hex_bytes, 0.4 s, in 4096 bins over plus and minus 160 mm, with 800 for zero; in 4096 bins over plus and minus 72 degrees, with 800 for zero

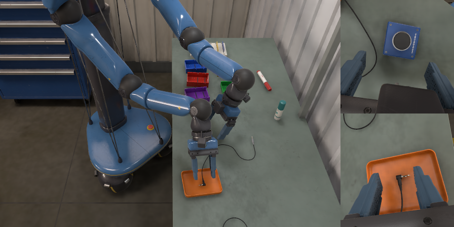R 114 916 571, 7 77 -64, -99 0 -11, 50. L 168 895 768, -35 93 -14, -37 0 93, 94. Camera 967, 0 73 68, 100 0 0

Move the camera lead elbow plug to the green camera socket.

7C1806850800800800CFD800800800800800800000
